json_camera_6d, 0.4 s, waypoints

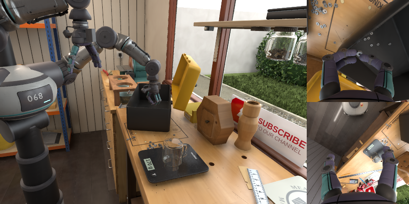R -186 -96 511, -3 93 37, 46 -31 83, 83, tips 0 -50 96, 8 49 97, -8 49 97. L 0 12 861, 0 93 37, -66 -28 69, 4, tips 0 8 84, 8 -8 85, -8 -7 85. Camera 462, 3 -93 -37
{"right": {"position": [-0.186, -0.096, 0.511], "rotation": [-0.888, -0.194, 0.417, 0.459, -0.315, 0.831], "gripper": 0.083, "thumb": [0.000, -0.050, 0.096], "index": [0.008, 0.049, 0.097], "middle": [-0.008, 0.049, 0.097]}, "left": {"position": [0.000, 0.012, 0.861], "rotation": [-0.749, 0.249, -0.614, -0.663, -0.280, 0.694], "gripper": 0.004, "thumb": [0.000, 0.008, 0.084], "index": [0.008, -0.008, 0.085], "middle": [-0.008, -0.007, 0.085]}}

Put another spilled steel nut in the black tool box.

{"right": {"position": [-0.186, -0.096, 0.511], "rotation": [-0.888, -0.194, 0.417, 0.459, -0.315, 0.831], "gripper": 0.083, "thumb": [0.000, -0.050, 0.096], "index": [0.008, 0.049, 0.097], "middle": [-0.008, 0.049, 0.097]}, "left": {"position": [-0.013, 0.029, 0.908], "rotation": [-0.748, 0.219, -0.626, -0.663, -0.295, 0.688], "gripper": 0.001, "thumb": [0.000, 0.007, 0.084], "index": [0.008, -0.005, 0.084], "middle": [-0.008, -0.006, 0.084]}}
